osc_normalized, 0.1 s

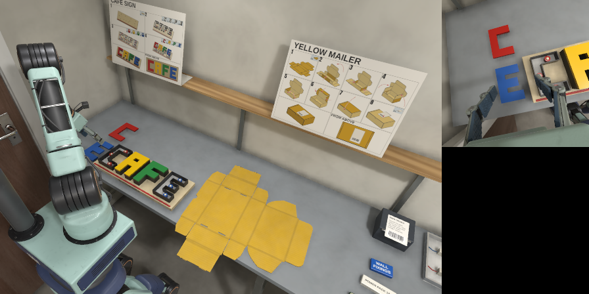R 384 450 897, 41 -1 -91, 1 -100 1, 98. Base. Camera -204 -544 1760, 66 35 -66, 51 -86 5

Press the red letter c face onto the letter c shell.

[0.000, 0.000, 0.000, 0.000, 0.000, 0.000, -0.41, 0.000, 0.042, 0.000]
